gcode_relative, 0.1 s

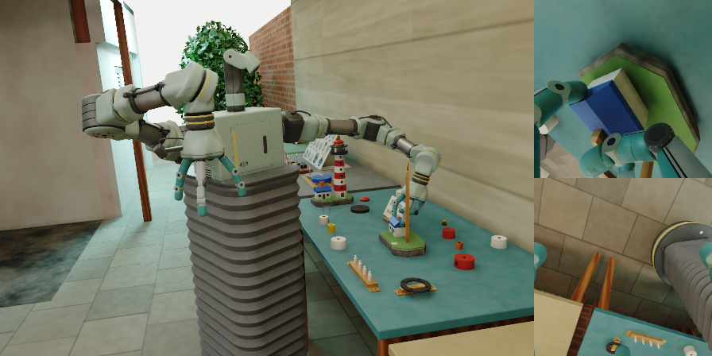R 474 -398 390, 0 0 -100, -78 63 0, 142, tips 0 -82 147, 71 41 147, -71 41 147. L 362 476 78, -21 -29 -93, 54 76 -36, 64, tips 0 -26 108, 42 -20 148, -43 -20 148. Base. Camera 1270 -849 643, -77 59 -23, 62 78 -7

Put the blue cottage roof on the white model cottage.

T1 G91 G1 X-0.1 Y-0.3 Z-0.1
T2 G91 G1 X0.0 Y0.0 Z0.0 A0.0 B0.0 C0.0 S49.4
